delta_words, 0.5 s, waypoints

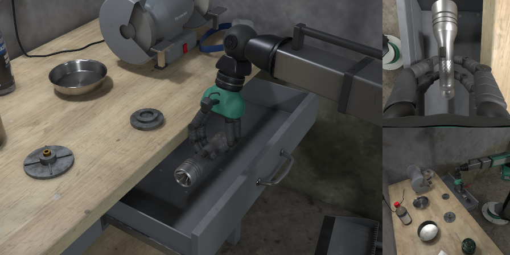R 34 644 806, -25 94 -24, -83 -8 55, 22, tips 19 -19 145, 18 19 146, -18 18 146, -18 -17 146. Camera 1509, -1 59 81, 100 1 0

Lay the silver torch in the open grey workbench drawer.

R down 56 tipnear 1 tipleft 1 close 14t500534480i500451466m500453467r500547467
